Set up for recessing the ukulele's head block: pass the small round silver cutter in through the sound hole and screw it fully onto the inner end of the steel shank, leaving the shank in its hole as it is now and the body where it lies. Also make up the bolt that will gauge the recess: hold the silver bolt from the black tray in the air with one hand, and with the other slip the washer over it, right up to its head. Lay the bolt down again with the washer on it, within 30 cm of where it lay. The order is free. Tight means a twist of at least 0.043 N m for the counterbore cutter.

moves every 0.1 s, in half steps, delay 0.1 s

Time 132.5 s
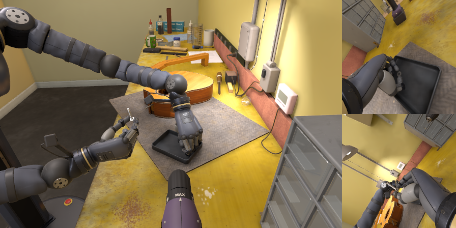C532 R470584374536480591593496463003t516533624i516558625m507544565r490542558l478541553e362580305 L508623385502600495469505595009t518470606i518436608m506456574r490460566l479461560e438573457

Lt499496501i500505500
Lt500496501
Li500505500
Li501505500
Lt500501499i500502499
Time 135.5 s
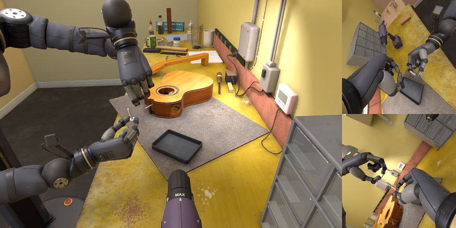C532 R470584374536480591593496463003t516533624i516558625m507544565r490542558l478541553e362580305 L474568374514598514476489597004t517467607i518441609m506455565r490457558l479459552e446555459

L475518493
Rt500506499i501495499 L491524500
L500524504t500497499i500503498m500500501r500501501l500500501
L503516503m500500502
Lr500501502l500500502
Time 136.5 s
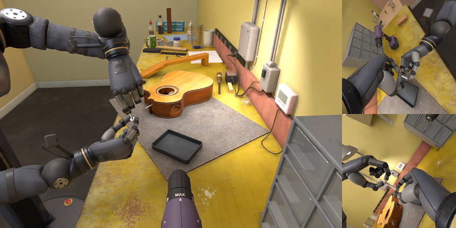C532 R470584374536480591593497463003t515533624i516558626m507544565r490542558l478541553e362580305 L470574373514598515477488597003t517467607i518441608m506457567r490459560l478459554e445557460

L499502502508498501500
L499504502505500502500
L500502500502500501500
hold
hold
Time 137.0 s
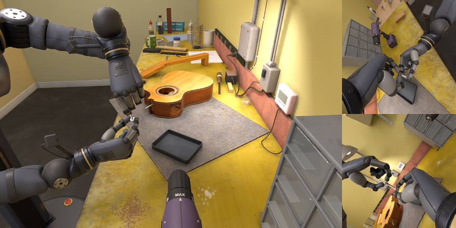C532 R470584374536480591593497463003t515533624i516558626m507544565r490542558l478541553e362580305 L470574374513597520476483596003t517467607i518441608m506457567r490459560l478459554e446557458

hold
hold
L498500499
L498502499
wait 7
L500500500
L500502500
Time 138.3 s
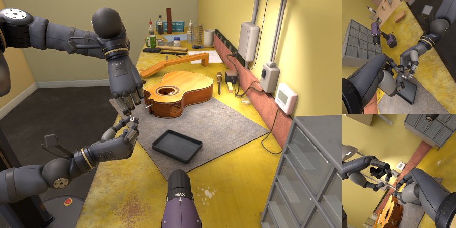C532 R470584374536480591593497463003t515533624i516558626m507544565r490542558l478541553e362580305 L470574374513597520476483596003t517467607i518441608m506457567r490459560l478459554e446557458

hold
L499502502
hold
hold
L500500500
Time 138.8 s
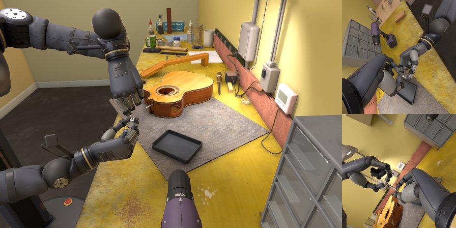C532 R470584374536480591593497463003t515533624i516558626m507544565r490542558l478541553e362580305 L470575374513597520476483596003t517467607i518442608m506457567r490459560l478459554e446557458

hold
Rt502506498
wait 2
L500498500
L498496499501500498500
L498496499503502493500
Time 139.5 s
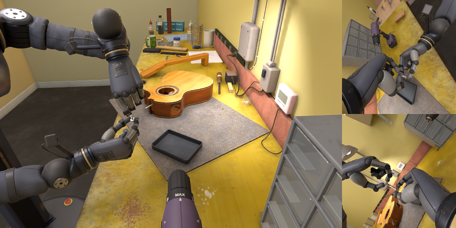C532 R470584374536480591593497463002t516534624i516558626m507544565r490542558l478541553e362580305 L470575374513597520476483596003t517467607i518442608m506457567r490459560l478459554e446557458

L498496499503502488500
L498498499503502488500
L498500499502502490500
hold
L500500500501500498500
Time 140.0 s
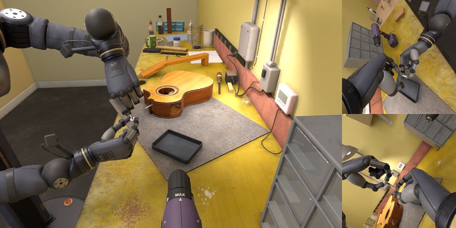C532 R470584374536480591593497463002t516534624i516558626m507544565r490542558l478541553e362580305 L470574374521595522476483596003t517467607i518442608m506457567r490459560l478459554e446556458

hold
hold
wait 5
L503500499
hold
L503500499
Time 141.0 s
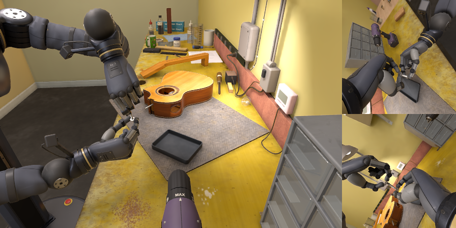C532 R470584374536480591593497463002t516534624i516558626m507544565r490542558l478541553e362580305 L470574374522595522476483596003t517467607i518442608m506457567r490459560l478459554e446556458

hold
L500502500
hold
hold
hold
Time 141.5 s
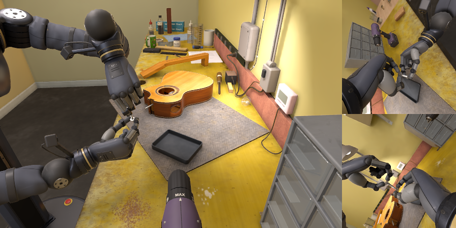C532 R470584374536480591593497463002t516534624i516558626m507544565r490542558l478541553e362580305 L470574374522595522476483596003t517467607i518442608m506457567r490459560l478459554e446556458

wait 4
L500498500
hold
L500500500
hold
L500502500
L500502500
Rt500505499
hold
hold
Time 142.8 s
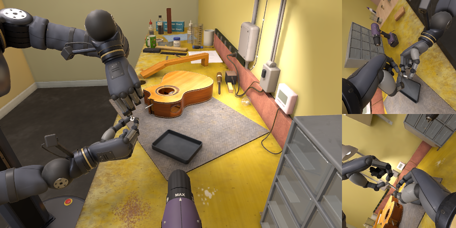C532 R470584374536480591593497463002t516534624i516558626m507544565r490542558l478541553e362580305 L471575374522595522476483596003t517467607i518442608m506457567r490459560l478459554e446556458

hold
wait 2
L499502502
L499504502
L502504501498500504500
L502502501498498510500
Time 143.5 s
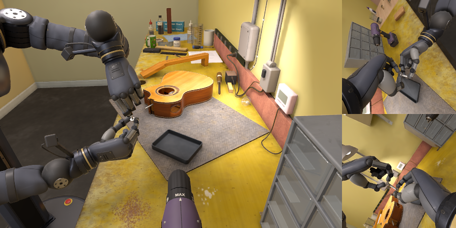C532 R470584374536480591593497463003t516533624i516558626m507544565r490542558l478541553e362580305 L470575374522595522476483596003t517467607i518442608m506457567r490459560l478459554e446557458

L502502501500496515500
L500504500501496518500
L502504501499496517500
L502502501499496513500
L500500500499498506500
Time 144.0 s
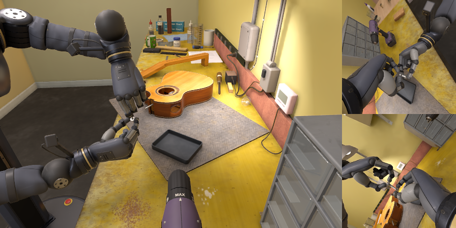C532 R470584374536480591593497463003t516533624i516558626m507544565r490542558l478541553e362580305 L471576374509597522475481595003t517467607i518442608m506457567r490459560l478459554e446557457

hold
hold
hold
hold
L499504502499508502500
L499508502501516503500
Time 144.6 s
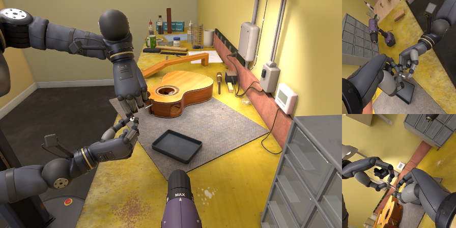C532 R470584374536480591593497463003t516533624i516558626m507544565r490542558l478541553e362580305 L471576374506597522475480595003t517467607i518442608m506457567r490459560l478459554e446557456

L501510503502520505500
L499512502504522506500
L499512502504522506500
L500512500502522505500
L502510501502522505500
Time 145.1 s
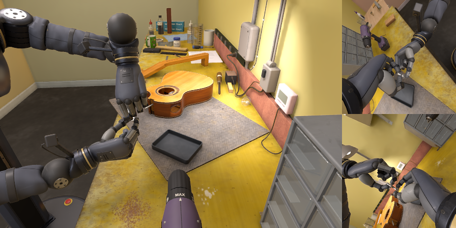C532 R470584374536480591593497463003t516533624i516558626m507544565r490542558l478541553e362580305 L470579375505597523494477597003t517467607i518442608m506457567r490459560l478459554e446558456

L501510503502520505500
L501508503501512503500
L499508502501506503500
L499508502
L499508502
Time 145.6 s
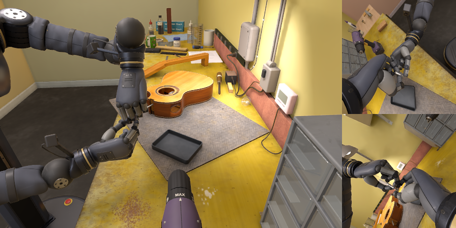C532 R470584374536480591593497463003t516533624i516558626m507544565r490542558l478541553e362580305 L471582375505597523509476597003t517467607i518442608m506457567r490459560l478459554e446558454

hold
hold
L500500500
hold
hold
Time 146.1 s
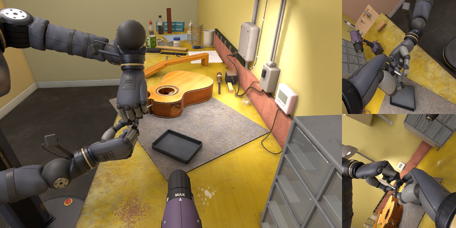C532 R470584374536480591593497463003t515533624i516558626m507544565r490542558l478541553e362580305 L471583375505597524509476597003t517467607i518442608m506457567r490459560l478459554e446559455

Lt500498499i500501500
Lt499500500i500501500
Lt500502500i500498500
Lt500504501i499497500
Lt500503500i499495500m500500501r500500501l500500501
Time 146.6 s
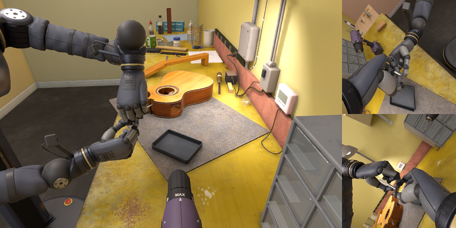C532 R470584374536480591593497463003t515533624i516558626m507544565r490542558l478541553e362580305 L471583375505597524509476597003t517467607i518441608m506457567r490459560l478459554e446559455

Lt501501500m500500502r500501503l500501502
Lm500500505r500501504l501502503
Li500500499m500500505r500501504l501501503
Lm500500504l501501502
Lr500500502l500500502
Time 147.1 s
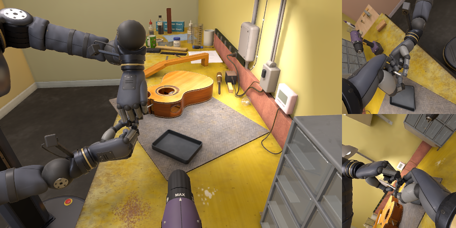C532 R470584374536480591593497463003t515533624i516558626m507544565r490542558l478541553e362580305 L471583375505597524509476597008t518470607i518436608m506457572r490460564l479461558e446559455

hold
hold
Rt502505498 L500498500499500506500
L498494499501496513500
L498494499502492521500
L500496500499486526500t500499499
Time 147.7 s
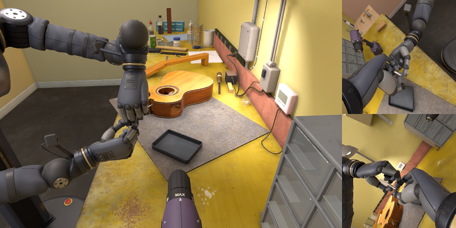C532 R470584374536480591593497463003t516533624i516558626m507544565r490542558l478541553e362580305 L471582375500597524509477597008t518470607i518437608m506457574r490460566l479461559e446558454

L502496501497480527500
L502498501496476524500
L502498501495474522500
L499500502495472522500
L499500502494472524500e494504517
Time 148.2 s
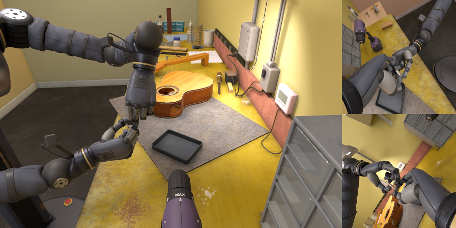C532 R470584374536480591593497463003t517533624i516558626m507544565r490542558l478541553e362580305 L470582375473595518496480598007t518469606i518437608m506457574r490460566l479461559e446560453

L499500502494474524500
Rt499505499 L501500503494474524500
L502500501495474522500
L499500502495476520500
L499500502494478519500
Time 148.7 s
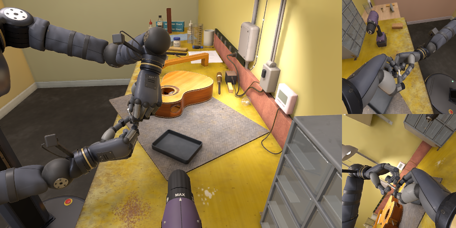C532 R470584375536480591593497463003t516533624i516558626m507544565r490542558l478541553e362580305 L469581375450586503475482595007t518469606i518437608m506457574r490460566l479461559e444562457

L499500502496482514500
L499500502498488510500
hold
hold
L499500497500500500500
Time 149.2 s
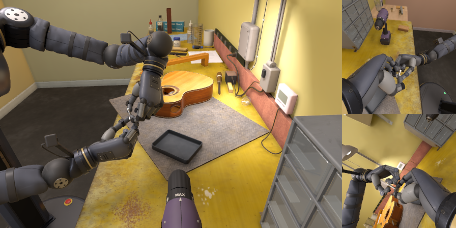C532 R470584375536480591593497463003t515533624i516558626m507544565r490542558l478541553e362580305 L469581375440580493464482591007t518469606i518437608m506457574r490460566l479461559e443564460

hold
hold
hold
Lt500496500i501505500
hold
hold
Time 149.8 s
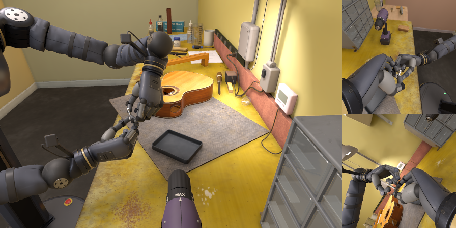C532 R470584374536480591593497463003t515533624i516558626m507544565r490542558l478541553e362580305 L469581375440580493464482591004t518467606i518439608m506457574r490460566l479461559e443564459

Rt502505499 Lt499498500i500505500
Li500505500
Lt500498500
Lt500498500i500505500
Lt500501500i500501500
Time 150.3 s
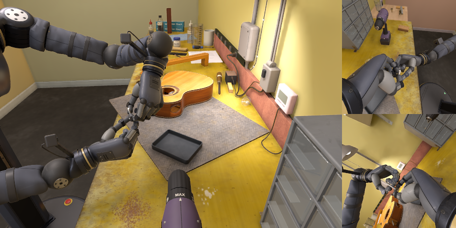C532 R470584374536480591593497463003t516533624i516558625m507544565r490542558l478541553e362580305 L469581375440580493464482591000t517464606i519445608m506457574r490460566l479461559e443564459

Lt500499498i500502498r500500499l500500499
Lt501496497i501504497m500500497r500500497l501500497
Lt501496498
Lt501496499m500500497r500500497l501499497
Lm500500497r500500497l501500498
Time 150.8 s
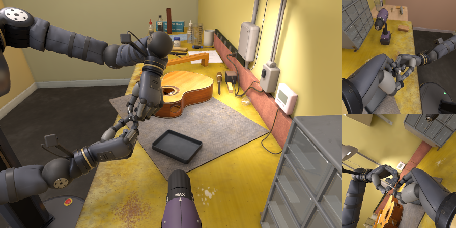C532 R470584374536480591593497463003t517533624i516558625m507544565r490542558l478541553e362580305 L469581375440580493464482591000t517464605i519446607m506457571r491460563l479461557e443564459

Li501504498m500500497l500500498
Lm500500497r499500497l500500498
Rt500503499i500497499 Lm500500497l500500498
Rt500499500i500499500 Li500505498m500500497r500499497l500499498
Rt500498500i500502500
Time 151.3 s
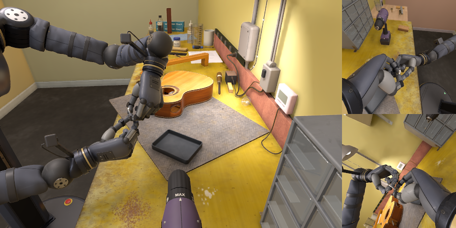C532 R470584375536480591593497463003t517533624i516558625m507544565r490542558l478541553e362580305 L469581375440580493464482592000t518463606i520447608m507457567r490460559l479460554e443564459

Rt500498500i500503500 Lm500499497r500499498l500499498
Rt500497500i499504500
Rt500495500i499507500m500500502r500500502l500500501
Rt499497500m500498504r500498503l501498503 Lt500496498m500499499r500499499l500499499
Rt499499500m500498504r500497504
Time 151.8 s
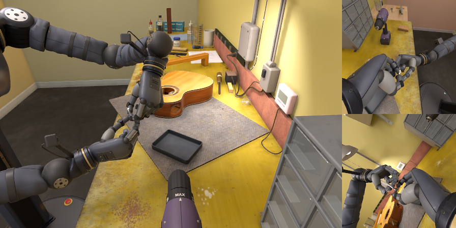C532 R470584374536480591593497463010t516528624i516562626m507544566r490542559l478541553e362580305 L469581375440580493464482592000t518463606i519447608m507456563r490459557l478459551e443564459

Rm500499504r500498503l500498503
Rl500500502 Lr499499499
Rm500500502r500500502l500500502
Rm500500502
Rr500500502l500500502
